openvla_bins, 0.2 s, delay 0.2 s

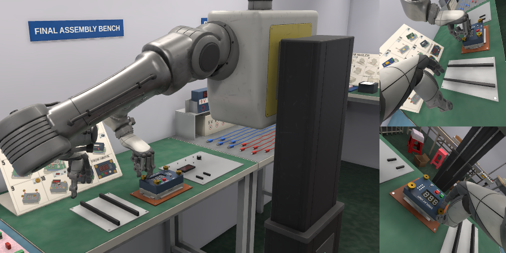R -162 167 1354, -1 96 27, 85 15 -51, 10, tips 16 33 134, 17 69 135, 7 48 73, -11 44 64. L -330 181 1172, 0 96 28, -3 28 -96, 84, tips 11 -1 133, 26 -101 135, 7 -101 135, -11 -43 71. Base. Camera 1418, 0 -96 -28

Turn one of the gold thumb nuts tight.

128 128 128 128 64 110 11 129 134 128 127 126 129 128 127 133 128 128 132 128 128 128 128 128 128 206 128 128 128 128 128 128 128 128 128 128 128 128 128 128 128
